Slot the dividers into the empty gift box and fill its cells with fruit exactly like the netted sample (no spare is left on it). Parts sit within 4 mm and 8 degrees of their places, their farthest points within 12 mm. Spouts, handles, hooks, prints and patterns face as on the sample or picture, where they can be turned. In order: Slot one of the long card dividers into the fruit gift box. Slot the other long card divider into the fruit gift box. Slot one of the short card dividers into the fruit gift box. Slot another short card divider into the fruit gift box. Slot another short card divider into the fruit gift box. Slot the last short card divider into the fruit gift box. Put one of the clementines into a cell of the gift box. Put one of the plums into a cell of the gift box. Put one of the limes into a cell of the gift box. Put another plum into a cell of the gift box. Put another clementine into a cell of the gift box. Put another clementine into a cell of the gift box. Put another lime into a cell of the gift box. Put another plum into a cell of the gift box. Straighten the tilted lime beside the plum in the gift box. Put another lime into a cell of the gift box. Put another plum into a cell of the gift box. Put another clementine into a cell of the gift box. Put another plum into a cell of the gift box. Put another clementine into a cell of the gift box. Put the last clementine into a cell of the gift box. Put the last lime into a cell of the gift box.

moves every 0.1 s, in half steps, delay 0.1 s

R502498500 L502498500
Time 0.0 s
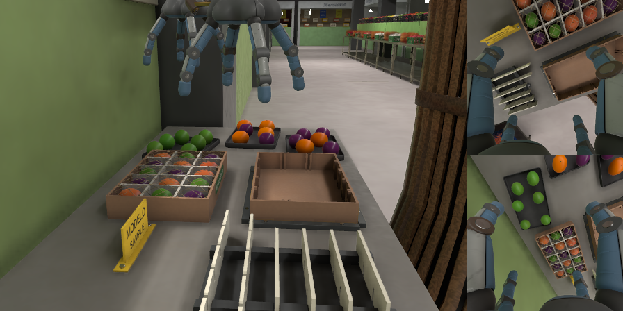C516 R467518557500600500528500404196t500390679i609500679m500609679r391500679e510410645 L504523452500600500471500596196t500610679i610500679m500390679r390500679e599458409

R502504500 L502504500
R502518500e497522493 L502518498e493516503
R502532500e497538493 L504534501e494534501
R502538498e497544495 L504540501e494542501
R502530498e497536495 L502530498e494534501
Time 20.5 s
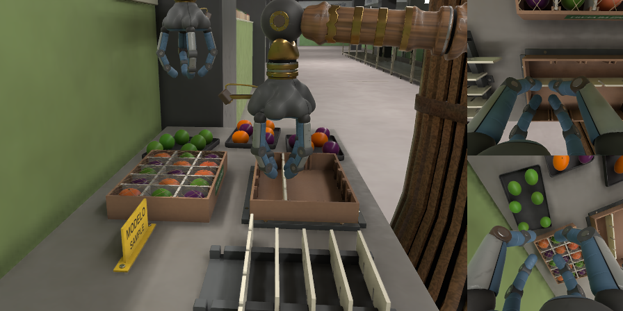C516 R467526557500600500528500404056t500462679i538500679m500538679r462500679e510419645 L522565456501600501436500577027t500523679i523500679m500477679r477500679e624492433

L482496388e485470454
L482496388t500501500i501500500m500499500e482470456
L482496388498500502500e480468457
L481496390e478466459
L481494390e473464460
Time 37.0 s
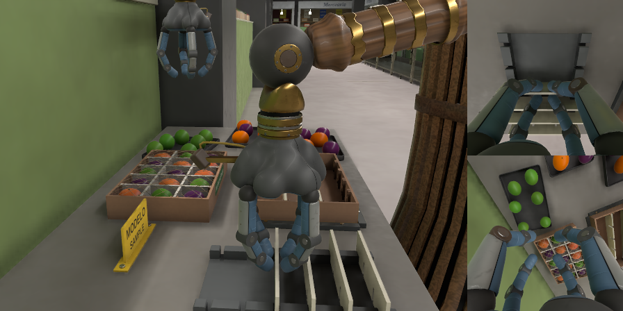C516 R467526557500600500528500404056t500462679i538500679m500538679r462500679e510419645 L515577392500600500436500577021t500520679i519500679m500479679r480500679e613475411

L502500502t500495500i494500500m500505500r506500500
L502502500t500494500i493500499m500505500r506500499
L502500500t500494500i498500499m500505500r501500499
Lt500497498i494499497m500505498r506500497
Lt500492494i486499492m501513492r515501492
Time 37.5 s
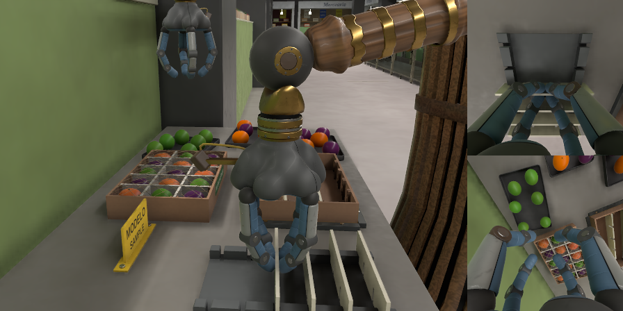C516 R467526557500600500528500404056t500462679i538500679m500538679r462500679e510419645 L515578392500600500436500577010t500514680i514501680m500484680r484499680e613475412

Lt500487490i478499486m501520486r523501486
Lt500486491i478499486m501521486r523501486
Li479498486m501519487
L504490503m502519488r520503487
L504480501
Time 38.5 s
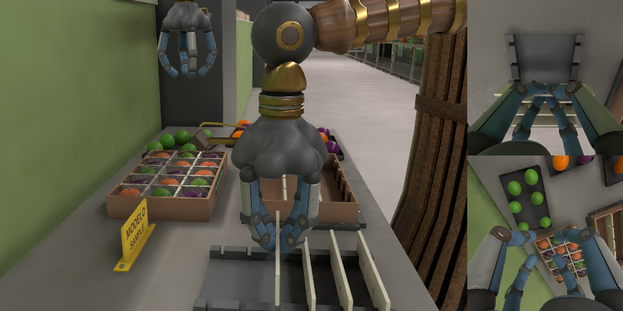C516 R467526557500600500528500404056t500462679i538500679m500538679r462500679e510419645 L515570392500600500436500577006t500513678i512501678m499487677r487499678e615475410

Li480497487m503518488r520504487
L502496502
L502484502
L504468503e498490487
L505454513500504500500r520505487e505488485
L509448528500512500500e509492487
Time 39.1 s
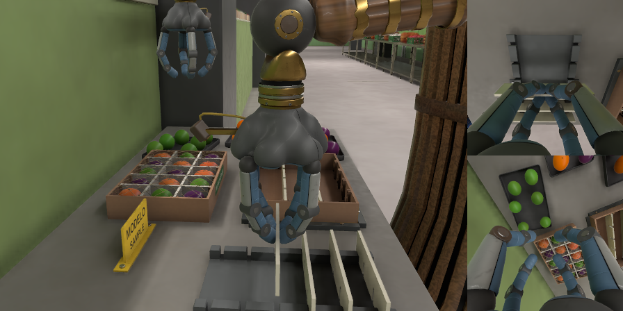C516 R467526557500600500528500404056t500462679i538500679m500538679r462500679e510419645 L515566393500600500436500577006t500513678i512501678m499487677r487499678e616474409

L513464558500522500500e513504498
L520486584500532498500e515512509
L523500600500536498500i480496487m504518488r520506487e511516515
L523500600500536500500e510512512
L523500600502536498500e506510511
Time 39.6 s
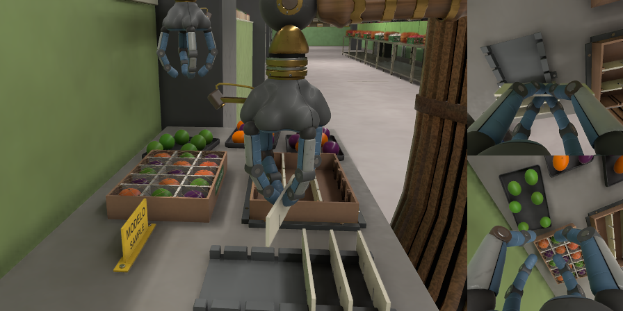C516 R467526557500600500528500404056t500462679i538500679m500538679r462500679e510419645 L519560412500600499458501591006t500513678i512501678m499487677r487499678e623476409

L523500597502536498500e500508510
L523500597500536498500e496508509
L521498598500536500500r520507488e494506509
L521498598502536500500e490504510
L523500597502536498500e484504509
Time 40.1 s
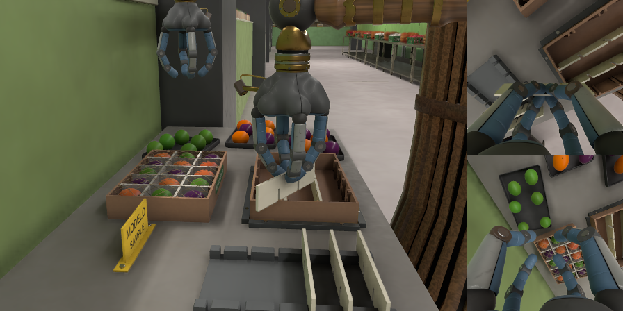C516 R467526557500600500528500404056t500462679i538500679m500538679r462500679e510419645 L524560439499600499491501600006t500513678i512501678m499487677r487499678e625479412

L523500598502536498500e478504510
L523498598500536498500e475504511
L523498597500536500500i480495487m505518488r520508487e471502513
L521500596502536500500e469502514
L521500596502536500500e464502517
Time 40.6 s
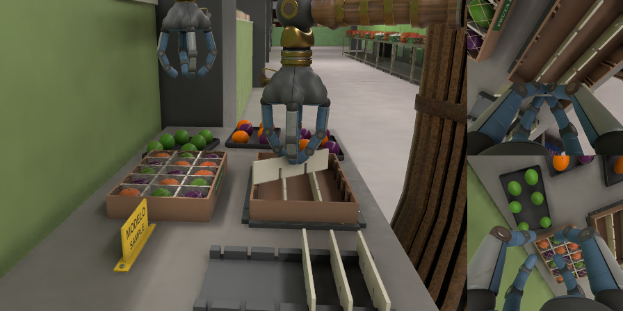C516 R467526557500600500528500404056t500462679i538500679m500538679r462500679e510419645 L530560466500600499525501597006t500513678i512501678m499487677r487499678e621480414

L523498598500536498500e461504521
L523498597500536498500e458504524
L521500596502536500500e458504526
L523500598502536500500e455504530
L523500597502536500500e452506535
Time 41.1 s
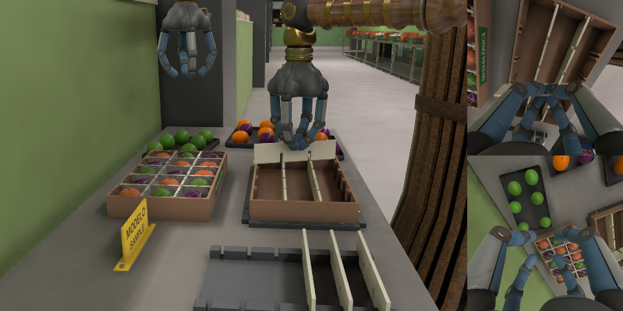C516 R467526557500600500528500404056t500462679i538500679m500538679r462500679e510419645 L535560492500600499556500583006t500513678i512501678m499487677r487499678e611481420

L522500594502536500500t499486492i480494488m506518489r520509487e454506538
L520506586502532500500e457506540
L515516556500520500500
L509524524500510500500
L505516507
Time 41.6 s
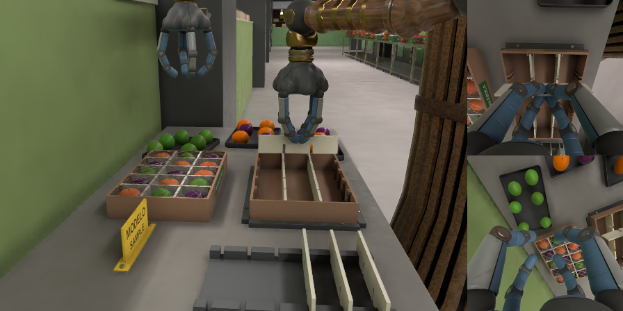C516 R467526557500600500528500404056t500462679i538500679m500538679r462500679e510419645 L539563513500600499576500565007t500513678i512501678m499487677r487499678e600482429

hold
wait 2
Lt499486491i480494487r520510487
L502500498
L503500496
hold
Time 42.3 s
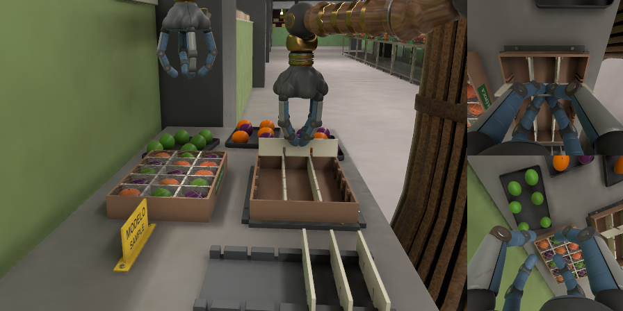C516 R467526557500600500528500404056t500462679i538500679m500538679r462500679e510419645 L539564514500600500577500564007t500513678i512501678m499487677r487499678e600483430

hold
hold
L501502496500502498500
L501506496501502494500t499486491i480493487m507518488r520511487
L501510496
L502512498
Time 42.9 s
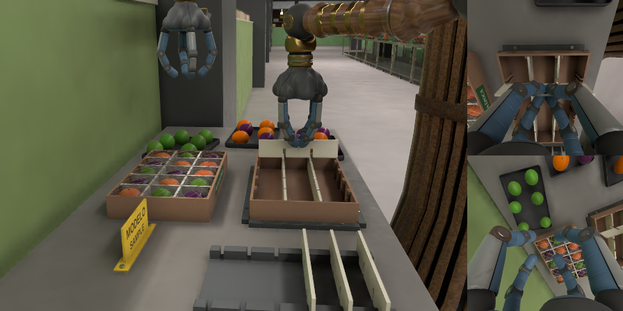C516 R467526557500600500528500404056t500462679i538500679m500538679r462500679e510419645 L539565513502600500577498563007t500513678i512501678m499487677r487500678e600483430

L502508500
L502506500502500502500
L500506498
L500506498502500502500
L502508498499500504500
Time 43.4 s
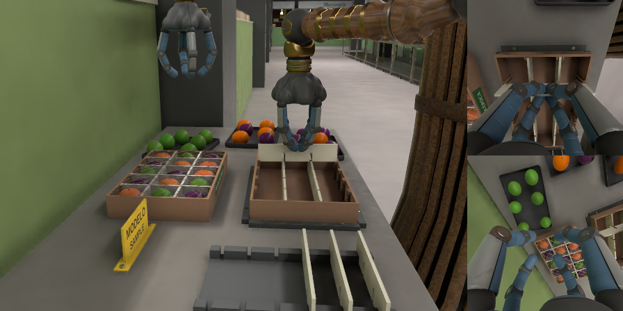C516 R467526557500600500528500404056t500462679i538500679m500538679r462500679e510419645 L539568513502600501577498564007t500513678i512501678m499487677r487500678e600483431

L503514496499500504500
L503522496t499486491m508518489
L504528499
L504530499e499502506
L504532499e497502505
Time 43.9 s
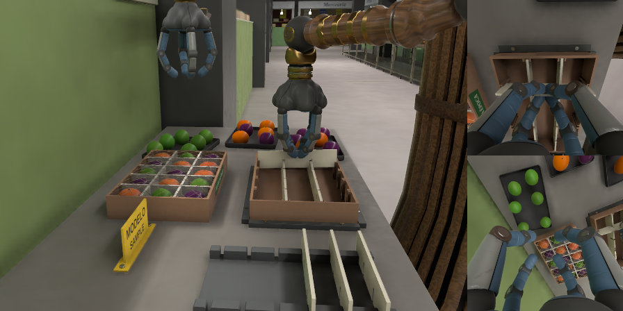C516 R467526557500600500528500404056t500462679i538500679m500538679r462500679e510419645 L539572513501600501577499563007t500513678i512501678m500487678r487500678e602484431

L504528499
L504520499
L502508498
hold
hold
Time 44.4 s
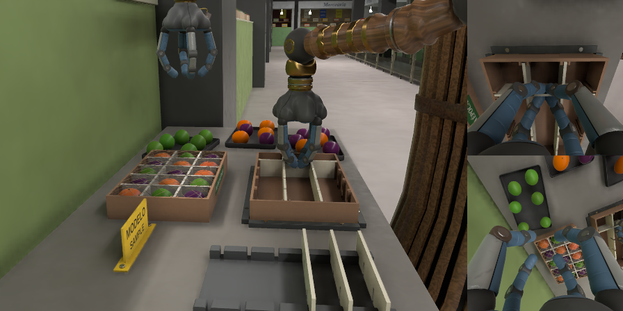C516 R467526557500600500528500404056t500462679i538500679m500538679r462500679e510419645 L539578513500600501577499563007t500513678i512501678m500487677r487500678e602485433

L502502498
L502504498t499489494i485496491m504514492r515504491
Lt500496498i495498497m502505497r505503497
Lt500501500i501500500m500499500r499500500
Lt500501500i501500500
Lt500502500i502499500m501498500r498501500
Lt500502500i502499500m501498500r498501500
L502502498t500504500i504499500m501496500r496501500
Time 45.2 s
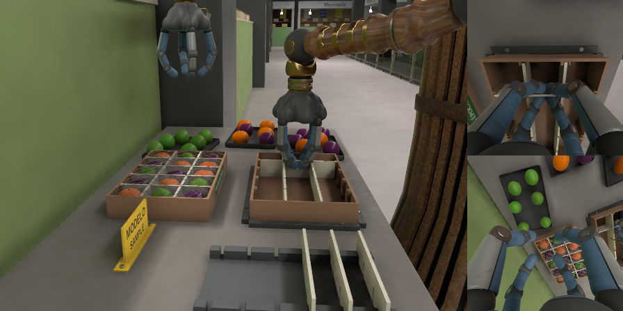C516 R467526557500600500528500404056t500462679i538500679m500538679r462500679e510419645 L539579513500600501577499563011t500515678i514502678m499485678r485499678e602485433

Li504499500m501496500
Lt500503499m501496500r496501500
Lt500500499i501500500
Lt500499500m502496501
hold
L502500498r497502501
Lm502497502r497502502
L502498498m502497502r497502502
L500496500
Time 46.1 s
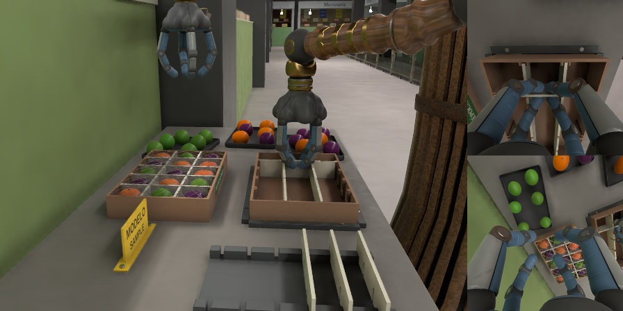C516 R467526557500600500528500404056t500462679i538500679m500538679r462500679e510419645 L539579513500600500577500563017t500518678i517501678m499482677r482499677e602485433

L500494500
L502490498m501498501
L502484498m500499501r501499500
L502478498t500501500i502500500m499501500
L502472498r500499500
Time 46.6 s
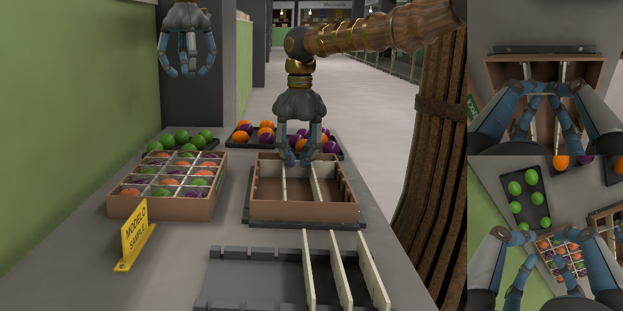C516 R467526557500600500528500404056t500462679i538500679m500538679r462500679e510419645 L539577513500600501577499563019t500518678i517501678m501479679r480501679e602485432

L503466496t500502501i503499501
L502462490500496500500
L500462461500486500500e510488471
L498466430500476500500t500501500m500499500r499500500e527486456
L498478410500468500500e542490455
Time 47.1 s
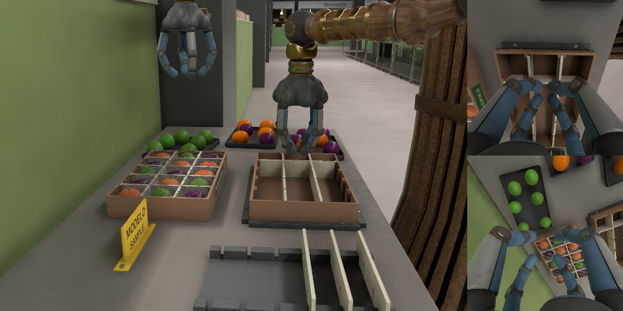C516 R467526557500600500528500404056t500462679i538500679m500538679r462500679e510419645 L539568510500600501574500567020t500520679i520500679m500480678r480500679e603483428

L497492402500464500500t500501500i501500500m500498500r499500500e549492461
L496498397500462498500t500501500r499500500e548492465
L496498397500462498500e547494469
L496498399498464500500e544494472
L496498399498464500500t500501500i501500500r499500500e541494478
